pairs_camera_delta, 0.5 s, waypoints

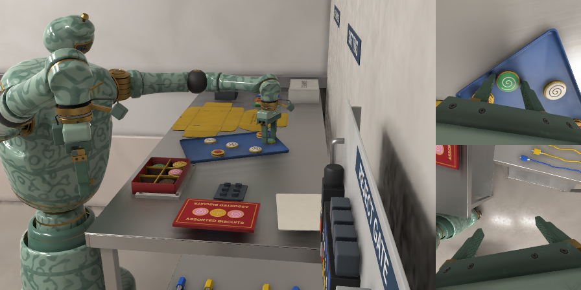R -266 63 944, 3 93 36, 26 34 -90, 110. L 200 -25 1848, 4 94 34, -57 30 -77, 55. Base. Camera 651, -3 -94 -35

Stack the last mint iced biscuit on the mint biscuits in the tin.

R: position x=+0 y=+0 z=+0 | L: position x=+0 y=+0 z=+0 grip=-6 | base forward=+0 left=+0 turn_left=+0.0
